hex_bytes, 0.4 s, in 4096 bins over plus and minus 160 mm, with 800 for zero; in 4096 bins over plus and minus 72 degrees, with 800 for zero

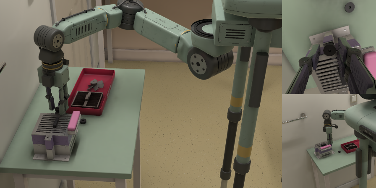R -278 850 1241, 0 100 0, 94 0 -35, 31. Base. Camera 1690, 0 54 84, 100 0 0

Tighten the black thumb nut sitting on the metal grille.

7F680C7FF805800272BD2800800800
